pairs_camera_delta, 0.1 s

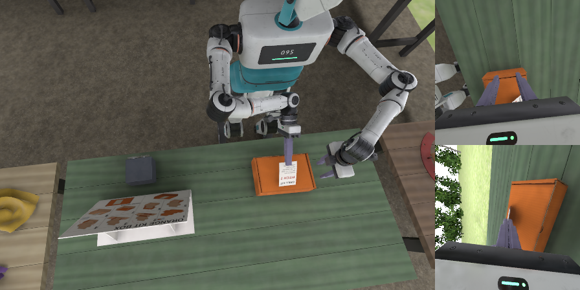R 299 73 938, 7 96 25, -7 -25 97, 0. L 442 103 935, -1 35 94, 10 93 -35, 48. Base. Camera 1053, 1 -35 -94

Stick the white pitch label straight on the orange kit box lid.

R: position x=-2 y=-4 z=+27 grip=+1 | L: position x=-46 y=+8 z=+3 | base forward=+0 left=+0 turn_left=+0.0
